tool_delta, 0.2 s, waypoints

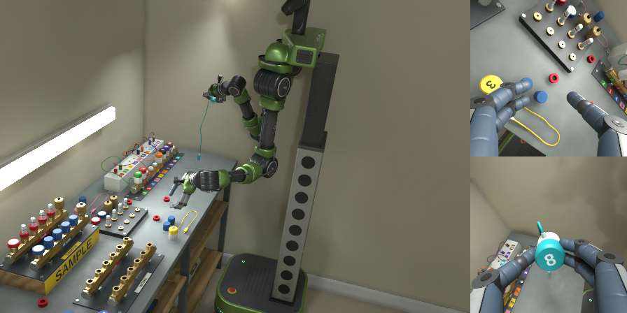R -38 686 2190, -15 57 80, 99 7 14, 28, tips 0 -22 144, 12 22 145, -12 22 146. L -160 976 1643, -56 82 14, -32 -37 87, 50, tips 0 34 146, 12 -33 147, -12 -33 146. Base. Camera 1119, 4 41 91, 99 -10 0

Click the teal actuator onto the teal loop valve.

R500500500500500500485t500534483i500469485m500467484 L500500500500500500501t500500500i500501500m500501500 B500500500
